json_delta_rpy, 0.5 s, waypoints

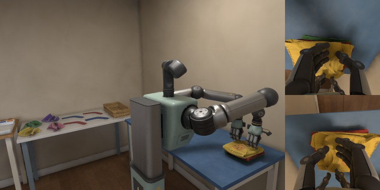R 624 -201 933, 0 2 -100, -100 3 0, 16, tips 0 -18 145, 23 16 147, 0 16 146, -23 16 146. L 636 -74 934, 0 -4 -100, 100 -1 0, 15, tips 0 17 145, 23 -16 147, 0 -16 146, -23 -16 147. Base. Camera -602 -825 1559, 50 84 -21, 86 -52 -5

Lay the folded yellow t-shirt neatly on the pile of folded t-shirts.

{"right": {"position": {"x": -1.2, "y": 0.0, "z": -0.5}, "grip": 0.28, "thumb": {"thumb_x": 0.0, "thumb_y": -10.0, "thumb_z": 0.1}, "index": {"index_x": 0.0, "index_y": 10.2, "index_z": 0.0}, "middle": {"middle_x": 0.0, "middle_y": 10.1, "middle_z": 0.1}, "ring": {"ring_x": 0.0, "ring_y": 10.2, "ring_z": 0.0}}, "left": {"position": {"x": -0.8, "y": 0.0, "z": -0.7}, "grip": 0.29, "thumb": {"thumb_x": 0.0, "thumb_y": 10.5, "thumb_z": 0.2}, "index": {"index_x": 0.0, "index_y": -10.6, "index_z": 0.0}, "middle": {"middle_x": 0.0, "middle_y": -10.5, "middle_z": 0.1}, "ring": {"ring_x": 0.0, "ring_y": -10.6, "ring_z": 0.0}}}
